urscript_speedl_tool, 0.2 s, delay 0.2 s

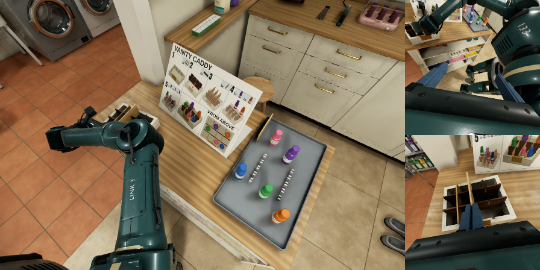R -348 599 433, 37 62 69, 88 0 -48, 3. L -606 359 35, 80 59 12, 24 -13 -96, 110. Base. Camera 1542, -1 84 54, 100 1 0

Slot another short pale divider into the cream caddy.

speedl(in_tool([-0.035, 0.000, 0.025, 0.00, 0.00, 0.00]), a=5) # right
rq_move(255) # right
speedl(in_tool([0.000, 0.000, 0.000, 0.00, 0.00, 0.00]), a=5) # left
rq_move(0) # left
set_base([0.000, 0.000, 0.00])
